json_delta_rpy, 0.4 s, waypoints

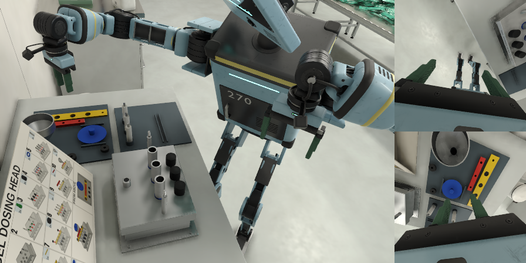R 429 -574 1028, 1 1 -100, -16 -99 -1, 46. L 361 175 1122, -1 0 -100, 0 -100 0, 110. Base. Camera 964 227 1612, -67 -34 -65, -51 85 8

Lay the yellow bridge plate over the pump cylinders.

{"right": {"position": {"x": -84.3, "y": -21.6, "z": -77.8}, "rotation": {"roll": -0.1, "pitch": 0.0, "yaw": -21.3}, "grip": 0.44}, "left": {"position": {"x": 0.1, "y": 0.0, "z": -0.1}}, "base": {"forward": -0.1, "left": 0.1, "turn_left": 0.0}}
